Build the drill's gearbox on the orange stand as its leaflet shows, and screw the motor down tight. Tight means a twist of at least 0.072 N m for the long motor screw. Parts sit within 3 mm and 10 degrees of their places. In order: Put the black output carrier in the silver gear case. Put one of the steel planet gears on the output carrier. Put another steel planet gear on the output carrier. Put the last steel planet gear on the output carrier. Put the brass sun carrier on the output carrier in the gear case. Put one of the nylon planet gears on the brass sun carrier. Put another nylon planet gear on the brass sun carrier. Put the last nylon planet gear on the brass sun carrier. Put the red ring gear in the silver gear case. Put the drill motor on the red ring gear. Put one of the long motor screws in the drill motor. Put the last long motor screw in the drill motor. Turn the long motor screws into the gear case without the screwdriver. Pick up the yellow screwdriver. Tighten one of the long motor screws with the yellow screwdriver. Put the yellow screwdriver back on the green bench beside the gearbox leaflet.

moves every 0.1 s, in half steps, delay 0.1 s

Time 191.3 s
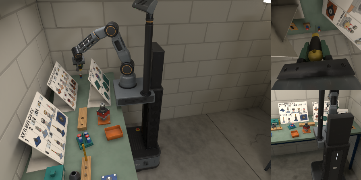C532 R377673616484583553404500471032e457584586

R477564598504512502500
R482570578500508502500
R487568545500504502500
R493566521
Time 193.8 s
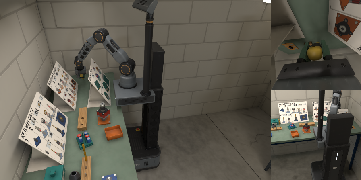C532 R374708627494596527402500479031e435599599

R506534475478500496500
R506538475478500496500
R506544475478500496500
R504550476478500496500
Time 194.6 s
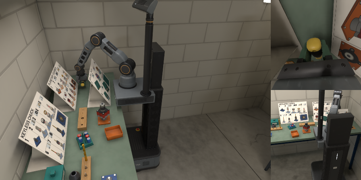C532 R376726617500600502402500479031e426609603

R502524496
R502520496
R500516498
R500514498
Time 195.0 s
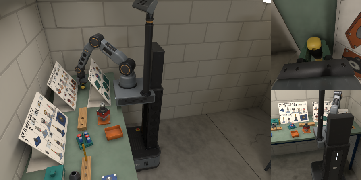C532 R376731617500600501402500479032e424611603

R500508498
hold
hold
R500502500496500498514
R500502500496500498507
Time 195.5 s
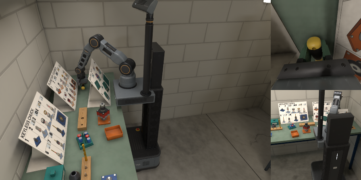C532 R376732617500600502402500479032e424612603

hold
hold
hold
hold
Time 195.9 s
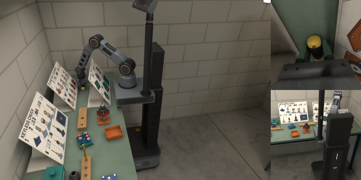C532 R376732617500600501402500479039e424612603

hold
hold
R500478500
R500454500
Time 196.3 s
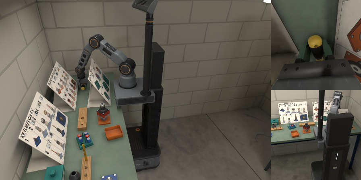C532 R376732617500600500402500479039e424612604

R502432500
R500420500
R500414500
R500416500
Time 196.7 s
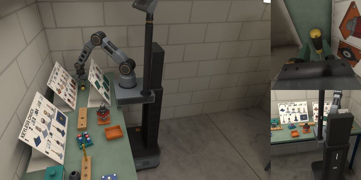C532 R376719617500600500402500479039e430604602

R500424500
R500436500
R500454500
R500470500
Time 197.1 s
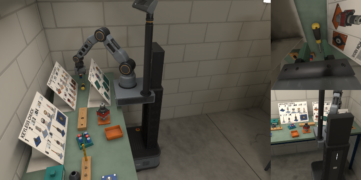C532 R376702617500600500402500479039e439596599

R500486500
hold
hold
hold
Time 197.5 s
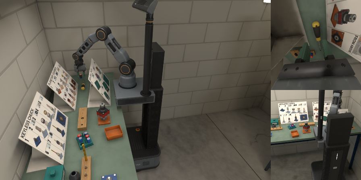C532 R376699617500600500402500479039e440595599

hold
hold
hold
hold
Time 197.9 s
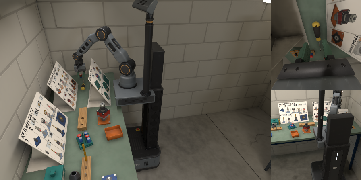C532 R376699617500600500402500479039e440595599

hold
hold
hold
hold
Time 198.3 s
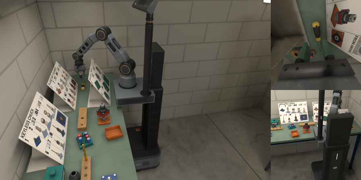C532 R376699617500600500402500479039e439595599

done
